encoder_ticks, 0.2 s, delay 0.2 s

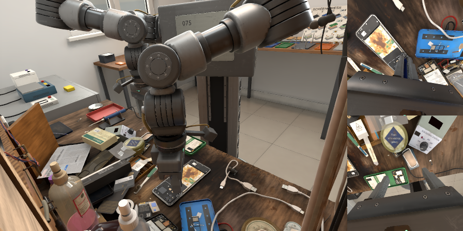R joints 109 19 -107 136 -70 5 49, 370 -140 92, 0 0 -100, -41 -91 0, 88. L joints 99 -1 -114 68 -70 17 86, 590 44 43, 0 0 -100, 96 28 0, 8. Torso joints 618. Base. Camera 912 215 425, -80 -39 -47, -38 92 -11
3286,2268,833,3591,1250,2107,2601,88,3175,2034,749,2823,1246,2243,3031,8,618,0,0,2048

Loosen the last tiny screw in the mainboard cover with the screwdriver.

3286,2268,833,3589,1250,2108,2599,88,3155,2040,785,2809,1214,2219,3640,0,617,0,0,2048
